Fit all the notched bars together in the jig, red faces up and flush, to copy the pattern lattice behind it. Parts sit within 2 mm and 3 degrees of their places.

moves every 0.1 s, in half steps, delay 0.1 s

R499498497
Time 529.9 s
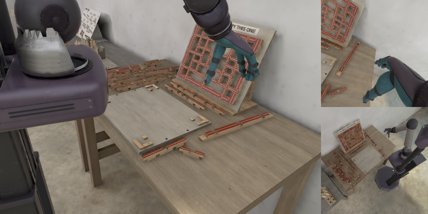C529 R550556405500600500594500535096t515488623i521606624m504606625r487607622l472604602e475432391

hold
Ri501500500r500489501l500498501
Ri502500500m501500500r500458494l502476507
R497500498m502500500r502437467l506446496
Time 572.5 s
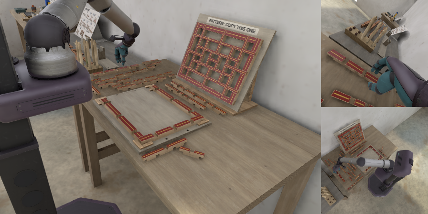C529 R443615593498600503442496581031t515523624i524570626m507570625r490540566l478540560e426514509

B493506501
hold
hold
R498498499
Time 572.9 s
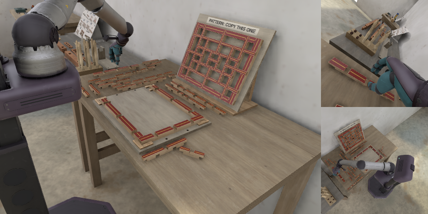C529 R440615594498600503442496581031t515523624i524570626m507570625r490540566l478540560e424513510

hold
hold
hold
hold
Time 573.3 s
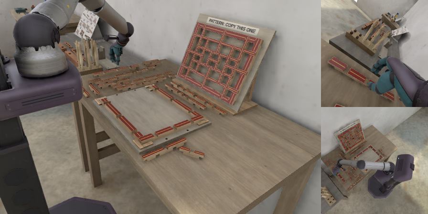C529 R440615594498600503442496581031t515523624i524570626m507570625r490540566l478540560e424514510

R499512497
R499526497
R499526497
R499516497
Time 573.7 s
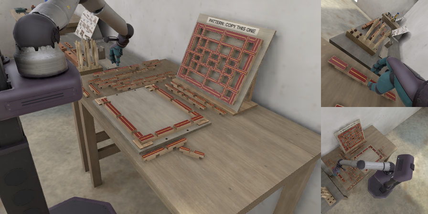C529 R440619594498600503442496581031t515523624i524570626m507570625r490540566l478540560e424516510

hold
hold
hold
R499500497
hold
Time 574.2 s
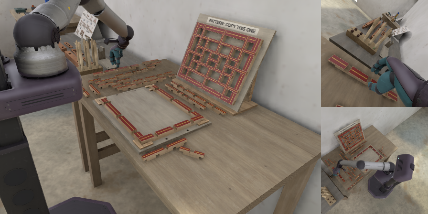C529 R439619594498600503442496581031t515523624i524570626m507570625r490540566l478540560e424516510

hold
hold
R506516494
R511532493
R511542493502502501500
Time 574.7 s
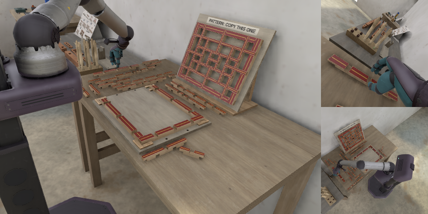C529 R440620594498600503442496581031t515523624i524570626m507570625r490540566l478540560e424517511

R506540494
R502530497
R499524497
hold
